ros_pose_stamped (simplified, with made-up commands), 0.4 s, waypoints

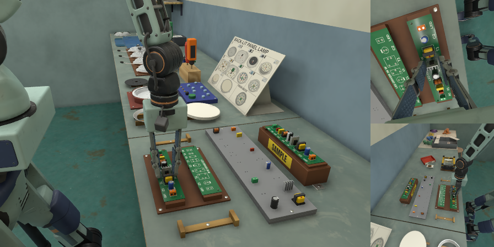R 379 -3 46, 0 0 -100, -100 -4 0, 32. Base. Camera 304 -591 467, 18 88 -45, 98 -20 0
pose: {position: {x: 0.3791, y: -0.0034, z: 0.0462}, orientation: {x: 0.723, y: -0.691, z: -0.002, w: 0.001}}
gripper: {position: 0.0318}
base: {forward: 0.0000, left: 0.0000, turn_left: 0.000}

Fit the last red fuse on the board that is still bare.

pose: {position: {x: 0.3806, y: -0.0027, z: 0.0594}, orientation: {x: 0.728, y: -0.686, z: -0.002, w: -0.001}}
gripper: {position: 0.0313}
base: {forward: -0.0004, left: 0.0001, turn_left: 0.000}
